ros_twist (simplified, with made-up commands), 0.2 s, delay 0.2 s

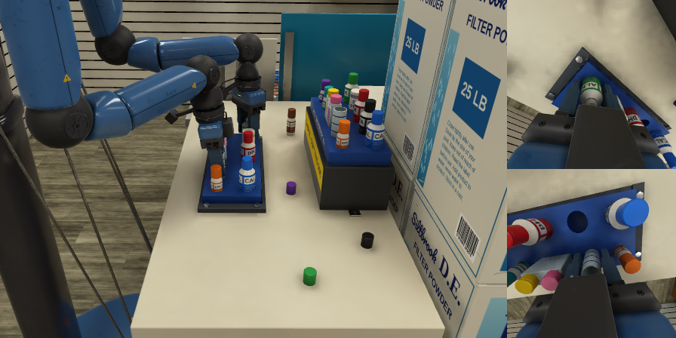R 346 -23 56, 13 -3 -99, -20 -98 0, 37. L 451 158 54, 1 0 -100, 33 -94 1, 43. Base. Camera 235 -916 566, 18 85 -50, 98 -20 1

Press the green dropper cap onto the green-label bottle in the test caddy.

right_twist: {linear: {x: 0.004, y: -0.021, z: 0.156}, angular: {x: -0.01, y: 0.02, z: 0.00}}
right_gripper: {position: 0.037}
left_twist: {linear: {x: -0.005, y: 0.009, z: 0.150}, angular: {x: 0.00, y: 0.00, z: -0.04}}
left_gripper: {position: 0.043}
cmd_vel: {linear: {x: 0.000, y: 0.000}, angular: {z: 0.00}}
